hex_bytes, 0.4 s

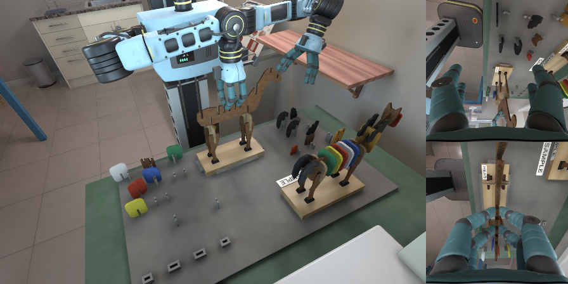R 31 374 573, 1 100 -4, 43 -4 -90, 0, tips 18 -7 130, 19 8 130, -19 7 131, -19 -8 130. L 275 383 756, -36 91 -22, 53 0 -85, 112, tips 19 66 131, 19 -66 131, -19 -66 131, -19 66 131. Base. Camera 1419, -5 68 73, 100 7 0

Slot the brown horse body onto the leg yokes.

7FF7F4881800800800FFF800800800800800800800800800800800800800800800800800800000800800800800800800800800800800800800800800800
